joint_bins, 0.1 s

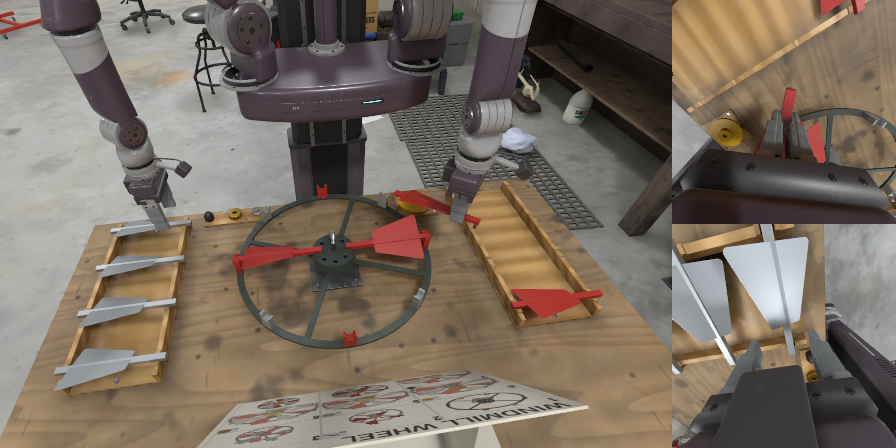R joints 60 30 47 103 -18 0 49, 199 -428 83, 0 0 -100, -100 1 0, 68. L joints 4 30 28 114 -4 7 -130, 367 213 141, 1 1 -100, 77 -64 0, 11. Torso joints 875. Base. Camera 876 -111 672, -70 9 -71, 15 99 -2

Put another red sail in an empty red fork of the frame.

128 128 128 128 128 128 128 184 113 127 129 131 123 126 134 0 128 128 128 128
